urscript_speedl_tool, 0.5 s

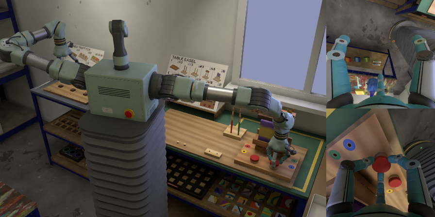R 530 1050 1250, -2 100 -2, -100 -1 4, 38, tips 0 -25 145, 25 13 146, -24 14 146. L -562 690 1645, 0 100 0, 99 0 17, 142, tips 0 82 147, 71 -41 147, -71 -41 147. Base. Camera 1131, -1 50 86, 100 3 0

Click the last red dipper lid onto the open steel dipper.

speedl(in_tool([0.000, 0.002, 0.010, 0.00, 0.00, 0.00]), a=5) # right
rq_move(213) # right
set_thumb([0.000, 0.000, 0.000]) # right
set_index([0.000, 0.000, 0.000]) # right
set_middle([0.000, 0.000, 0.000]) # right
speedl(in_tool([0.000, 0.000, 0.000, 0.00, 0.00, 0.00]), a=5) # left
rq_move(0) # left
set_thumb([0.000, 0.000, 0.000]) # left
set_index([0.000, 0.000, 0.000]) # left
set_middle([0.000, 0.000, 0.000]) # left
set_base([0.000, 0.000, 0.000])
